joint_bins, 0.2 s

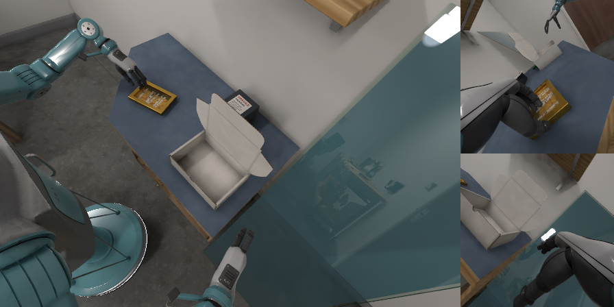R joints -19 42 58 129 80 -64 -15, 406 -456 114, 41 8 -91, 89 18 42, 96, tips 15 -12 123, 21 106 124, 4 106 125. L joints 48 35 -9 84 85 -88 -56, 563 260 41, 9 -26 -96, -32 91 -28, 32, tips 15 -23 125, 21 -70 125, 4 -70 125. Torso joints 209. Base. Camera 314 -395 735, 42 22 -88, 70 -69 16

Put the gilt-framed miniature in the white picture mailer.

128 128 128 128 128 128 128 255 128 128 128 128 128 128 128 128 128 127 128 128 128 128 128 128 85 128 128 128 128 128 128 128 128 128 128 128 128 128
